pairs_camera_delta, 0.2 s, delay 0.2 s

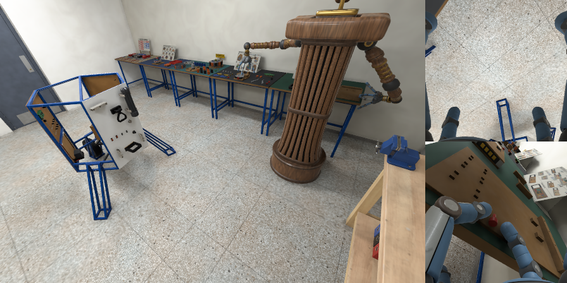R 1613 -493 1957, -75 -27 60, 64 -51 58, 27, tips 0 -23 178, 144 0 159, 0 24 178, -143 0 160. L 426 -901 2288, 7 79 61, 81 31 -50, 195, tips 0 110 179, 110 0 179, 0 -110 179, -110 0 179. Base. Camera 1759, -7 -79 -61

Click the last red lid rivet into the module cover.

R: position x=+0 y=+2 z=+3 rotation rx=-0.1 ry=+0.7 rz=+0.6 grip=-4 thumb thumb_x=+0 thumb_y=+2 thumb_z=-1 index index_x=+1 index_y=+0 index_z=-1 middle middle_x=+0 middle_y=-4 middle_z=-2 ring ring_x=-2 ring_y=+0 ring_z=-2 | L: position x=+0 y=+0 z=+0 | base forward=+0 left=+0 turn_left=+0.0
